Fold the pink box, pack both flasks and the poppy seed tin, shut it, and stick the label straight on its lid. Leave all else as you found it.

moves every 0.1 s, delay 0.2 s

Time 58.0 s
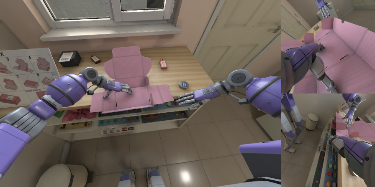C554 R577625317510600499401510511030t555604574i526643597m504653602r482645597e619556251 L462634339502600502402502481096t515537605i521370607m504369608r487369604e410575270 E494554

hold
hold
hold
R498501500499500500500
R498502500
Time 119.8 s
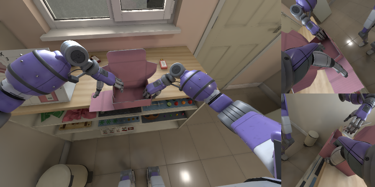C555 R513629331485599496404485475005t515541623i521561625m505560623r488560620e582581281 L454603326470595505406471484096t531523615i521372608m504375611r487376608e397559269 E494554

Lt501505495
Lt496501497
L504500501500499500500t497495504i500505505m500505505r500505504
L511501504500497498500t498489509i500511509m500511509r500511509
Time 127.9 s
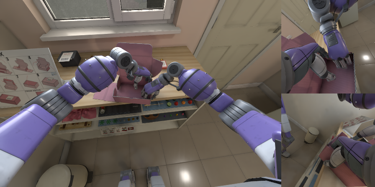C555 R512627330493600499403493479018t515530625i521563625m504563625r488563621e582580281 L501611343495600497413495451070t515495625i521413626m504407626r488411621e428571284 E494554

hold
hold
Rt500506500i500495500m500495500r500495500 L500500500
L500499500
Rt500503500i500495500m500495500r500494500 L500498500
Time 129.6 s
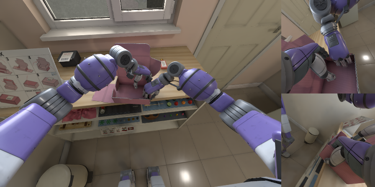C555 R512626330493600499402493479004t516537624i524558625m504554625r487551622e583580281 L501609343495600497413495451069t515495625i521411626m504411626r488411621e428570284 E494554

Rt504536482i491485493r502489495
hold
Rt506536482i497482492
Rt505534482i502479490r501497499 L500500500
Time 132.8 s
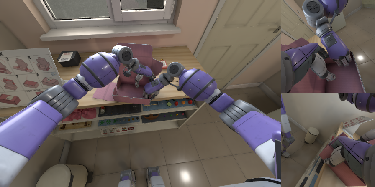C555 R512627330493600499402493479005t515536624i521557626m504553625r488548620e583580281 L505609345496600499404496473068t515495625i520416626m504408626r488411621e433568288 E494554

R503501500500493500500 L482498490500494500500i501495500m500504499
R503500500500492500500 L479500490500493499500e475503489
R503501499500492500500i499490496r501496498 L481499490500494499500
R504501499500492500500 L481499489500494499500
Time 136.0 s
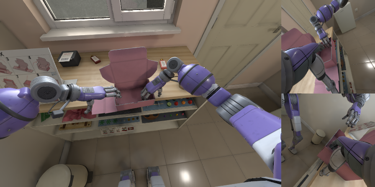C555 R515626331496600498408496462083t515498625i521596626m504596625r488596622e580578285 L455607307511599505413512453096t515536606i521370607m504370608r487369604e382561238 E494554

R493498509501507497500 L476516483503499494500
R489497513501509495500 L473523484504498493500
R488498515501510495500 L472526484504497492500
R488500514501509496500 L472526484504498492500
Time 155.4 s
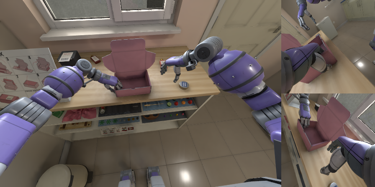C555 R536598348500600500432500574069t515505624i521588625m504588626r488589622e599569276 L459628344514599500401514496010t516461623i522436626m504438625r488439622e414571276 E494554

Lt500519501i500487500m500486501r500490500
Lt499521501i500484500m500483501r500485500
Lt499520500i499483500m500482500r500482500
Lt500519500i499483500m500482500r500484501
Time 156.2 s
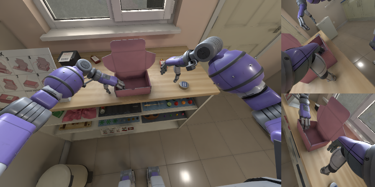C555 R536598348500600500432500574069t515505624i521588625m504588626r488589622e599569276 L459628344514599500401514496081t515500625i521404626m504403626r488407622e414571276 E494554

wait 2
L500499500
L500490500
L500477500
R506499494500501500500 L500465500
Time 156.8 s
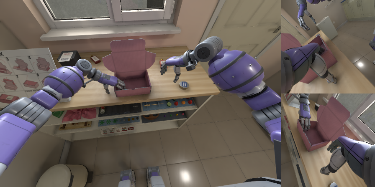C555 R536598348500600500432500574069t515505624i521588625m504588626r488589622e599569276 L459627344514599500401514496088t515504624i521401626m504402626r487401622e413571276 E494554

R515498484500503500500e518491483 L500457500
R521498478500505500500e525487476 L501456494500497501500
R524498476500506500500 L501456486499492502500e473485487
R523499476500505500500 L500468472498484503500
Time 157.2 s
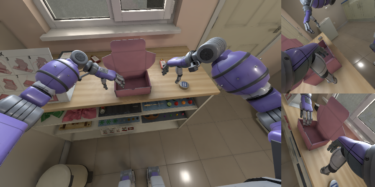C555 R541598343500600500435500576069t515505624i521588625m504588626r488589622e606566270 L459612344514599501401514496088t515504624i521401626m504402626r487401622e407565275 E494554

R522497477500505500500 L500475460498475504500
R522498476500505500500 L502482450497471504500
R523498476500505500500 L504483448497470504500
R524498477499505500500 L504483449498470504500
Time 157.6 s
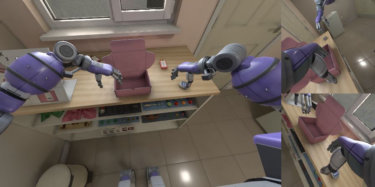C555 R549597335500600500440499580069t515505624i521588625m504588626r488589622e614560260 L459599333508600502404508473088t515504624i521401626m504402626r487401622e395562265 E494554

R523498479499505500500 L504484451498472504500
R516498484 L503488463497479503500
R507499492 L502494482498489501500
R501500499500501500500
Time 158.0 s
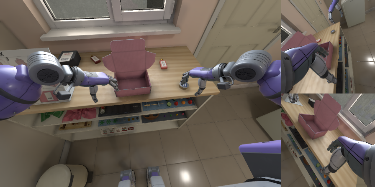C555 R561596324500600500447500585069t515505624i521588625m504588626r488589622e624532249 L460592309500600501427501431088t515504624i521401626m504402626r488401622e382555248 E494554

L500500501
hold
L500500500500500500500
hold
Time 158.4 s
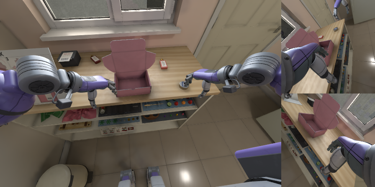C555 R561596323500600500448499585069t515505624i521588625m504588626r488589622e624529249 L460591307500600500431500428088t515504624i521401626m504402626r488401622e382555248 E494554

hold
hold
hold
hold
R501499500
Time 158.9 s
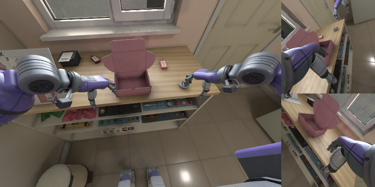C555 R561596323500600500448500585069t515505624i521588625m504588626r488589622e624530249 L460591307500600500431500428088t515504624i521401626m504402626r488401622e382555248 E494554

hold
hold
hold
B500500502
B501501507
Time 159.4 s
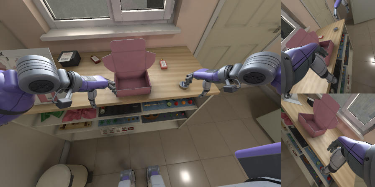C555 R562595323500600500448499585069t515505624i521588625m504588626r488589622e624529249 L460591307500600500431500428088t515504624i521401626m504402626r488401622e382555248 E494554

B503502514
B505504522
B507505529
B509506537
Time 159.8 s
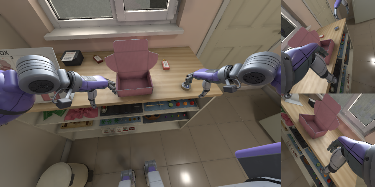C555 R562595323500600500448499585069t515505624i521588625m504588626r488589622e624529249 L460591307500600500431500428088t515504624i521401626m504402626r488401622e382555248 E494554

L500500500 B510506544
B511507550
B512509555
B513510560
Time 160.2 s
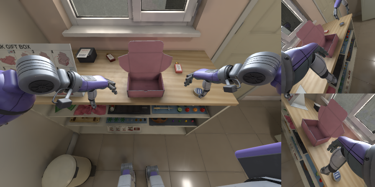C555 R562595323500600500448500585069t515505624i521588625m504588626r488589622e624529249 L460591307500600500431500428088t515504624i521401626m504402626r488401622e382555248 E494554

B514511566
B515511572
B516512576
B516513577
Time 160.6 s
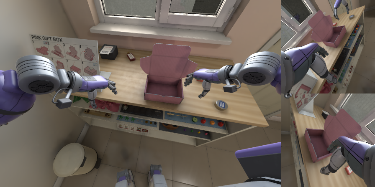C555 R562595323500600500448500585069t515505624i521588625m504588626r488589622e624529249 L460591307500600500431500428088t515504624i521401626m504402626r488401622e382555248 E494554

B517513581
B517513581
R500500500500500500500 B518514584
B518514583
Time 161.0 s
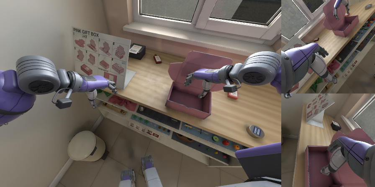C555 R562595323500600500448500585069t515505624i521588625m504588626r488589622e624529249 L460591307500600500431500428088t515504624i521401626m504402626r488401622e382555248 E494554

B518514584
B517513582
B517513581
B517512578
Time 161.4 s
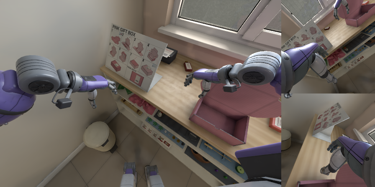C555 R562595323500600500448500585069t515505624i521588625m504588626r488589622e624530249 L460591307500600500431500428088t515504624i521401626m504402626r488401622e382555248 E494554

B516512576
B516512574
B515511569
B513510562
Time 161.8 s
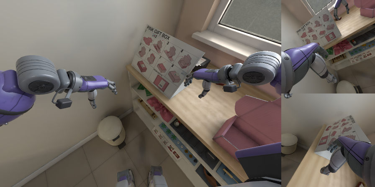C555 R562595323500600500448500585069t515505624i521588625m504588626r488589622e624530249 L460591307500600500431500428088t515504624i521401626m504402626r488401622e382555248 E494554

B512509558
B511508553
B510507547
B509506540
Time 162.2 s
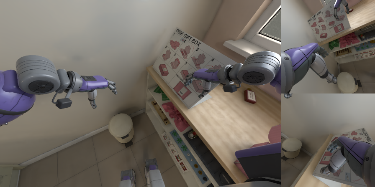C555 R562595323500600500448500585069t515505624i521588625m504588626r488589622e624530249 L460591307500600500431500428088t515504624i521401626m504402626r488401622e382555248 E494554

B508505532
B506504526
B504503517
B502502510
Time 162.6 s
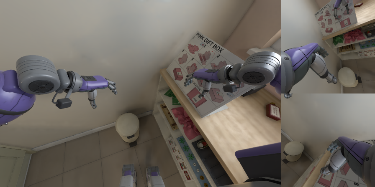C555 R562595323500600500448500585069t515505624i521588625m504588626r488589622e624529249 L461591307500600500431500428088t515504624i521401626m504402626r488401622e382555248 E494554

B501499503
B501493500
B502484499
B504477500
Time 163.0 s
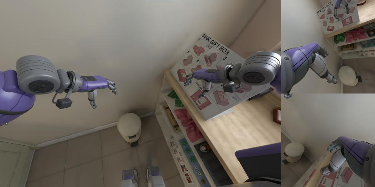C555 R562595323500600500448500585069t515505624i521588625m504588626r488589622e625529249 L461591307500600500431500428088t515504624i521401626m504402626r488401622e383555248 E494554

B505472500
B505472500
B505476500
B503483500
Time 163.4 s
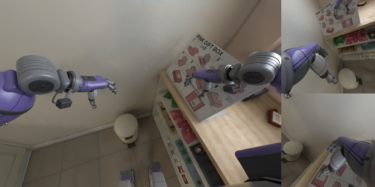C555 R561595323500600500448500585069t515505624i521588625m504588626r488589622e624529249 L460591307500600500431500428088t515504624i521401626m504402626r488401622e382555248 E494554

hold
hold
hold
hold
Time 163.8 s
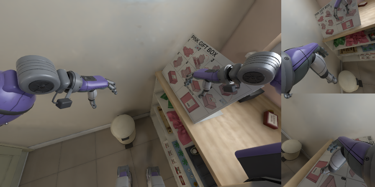C555 R561595323500600500448500585069t515505624i521588625m504588626r488589622e624529249 L460591307500600500431500427088t515504624i521401626m504402626r488401622e382555248 E494554

hold
hold
hold
hold
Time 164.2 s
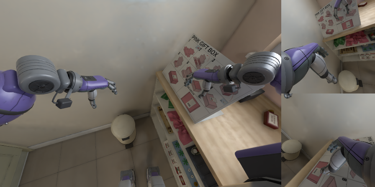C555 R562595323500600500448500585069t515505624i521588625m504588626r488589622e624529249 L460591307500600500431500428088t515504624i521401626m504402626r488401622e382555248 E494554

E494500
E475500
E443500
E409500
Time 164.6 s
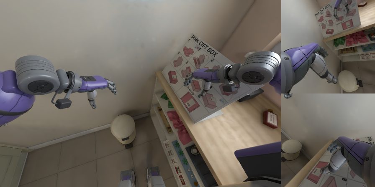C555 R560595324500600500447500585069t515505624i521588625m504588626r488589622e624529250 L460591306500600500432500427088t515504624i521401626m504402626r488401622e382555247 E493554

E383500
E371500
E375500
E396500
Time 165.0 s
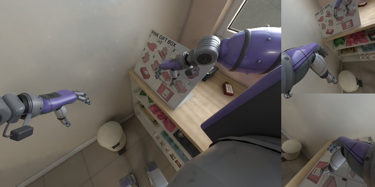C555 R513595341500600500415500553069t515505624i521588625m504588626r488589622e602529303 L430591281500600500471500404088t515504624i521401626m504402626r488401622e387555193 E467554

E430500
hold
hold
hold
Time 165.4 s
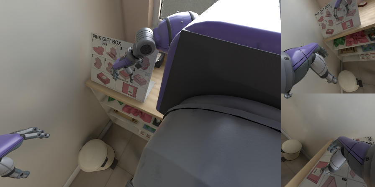C555 R472595338500600500402500519069t515505624i521588625m504588626r488589622e569529335 L416591253500600500508500400088t515504624i521401626m504402626r488401622e407555155 E446554

hold
hold
hold
R501497502
R505484513
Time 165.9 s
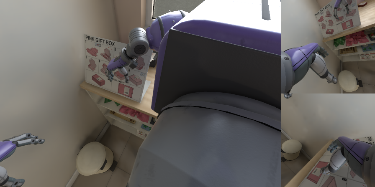C555 R470595338500600500401500517069t515505624i521588625m504588626r488589622e567529336 L416591251500600500509500400088t515504624i521401626m504402626r488401622e409555154 E445554

R509468525
R511460530e502450489
R511459532
R512459532
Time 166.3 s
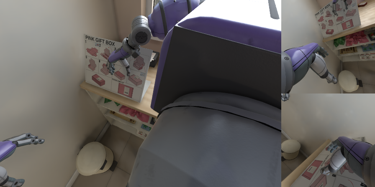C555 R473584347500600500401500517069t515505624i521588625m504588626r488589622e567511334 L416591251500600500509500400088t515504624i521401626m504402626r488401622e409555154 E445554

R512460531
R512460531
R511460531
R511460531
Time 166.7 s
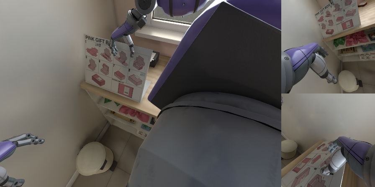C555 R478566361499600500401499517069t515505624i521588625m504588626r488589622e570507331 L416591251500600500509500400088t515504624i521401626m504402626r488401622e409555154 E445554

R512460532e495499503
R514463531500502499500
R516466531500506499500
R523479528500515499500
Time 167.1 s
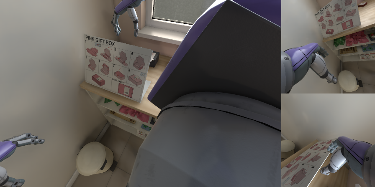C555 R484549374500600500402500518069t515505624i521588625m504588626r488589622e569507332 L416591251500600500509500400088t515504624i521401626m504402626r488401622e409555154 E445554

R529497523500524498500
R532511516501530498500e517481480
R531521509501531498500e514473476
R530525506500531498500e508470477
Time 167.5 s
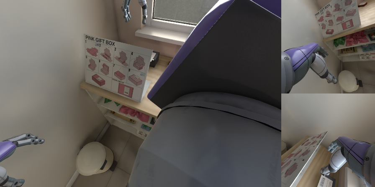C555 R493545384501600499410502543069t515505624i521588625m504588626r488589622e571504329 L416591251500600500509500400088t515504624i521401626m504402626r488401622e409555154 E445554

R529527505500531498500e499469480
R529525506501530498500e492468484
R529526506500530498500e485471490
R530526506500531499500e479472494
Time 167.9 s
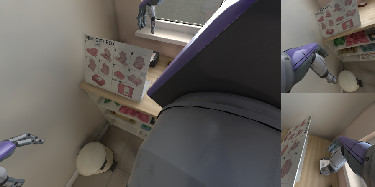C555 R508557387504600498443504582069t515505624i521588625m504588626r488589622e573489319 L416591251500600500509500400088t515504624i521401626m504402626r488401622e409555154 E445554

R528527506500530499500e476479500
R529526506500531498500e477487505
R530525506500531498500
R530525507500531498500
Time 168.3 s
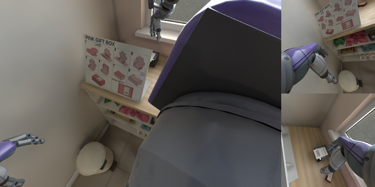C555 R521569390505600496485505599069t515505624i521588625m504588626r488589622e564480318 L416591251500600500509500400088t515504624i521401626m504402626r488401622e409555154 E445554

R530526507500531498500
R530526507501531498500
R531526506501532498500
R531526506500532499500
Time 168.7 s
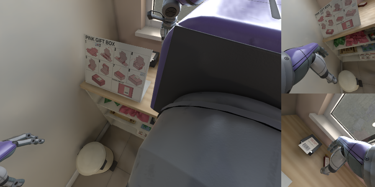C555 R533578392505600494525505597069t515505624i521588625m504588626r488589622e560482322 L416591251500600500509500400088t515504624i521401626m504402626r488401622e409555154 E445554

R531526506500531499500
R531526506500530498500e494524518
R532526506500530497500
R531526506500530498500
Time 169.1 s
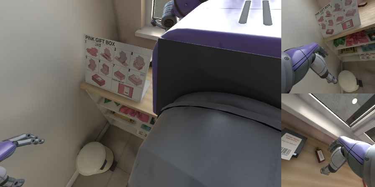C555 R548591395504600491571503571069t515505624i521588625m504588626r488589622e557493332 L416591251500600500509500400088t515504624i521401626m504402626r488401622e409555154 E445554

R531527505500531498500
R531526506500531498500
R530524505500528498500
R519515502501517499500
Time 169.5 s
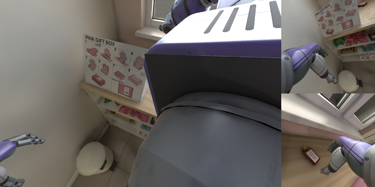C555 R561602398502599489595501532069t515505624i521588625m504588626r488589622e558509338 L416591251500600500509500400088t515504624i521401626m504402626r488401622e409555154 E445554

R507505501501506499500
hold
hold
R499500500
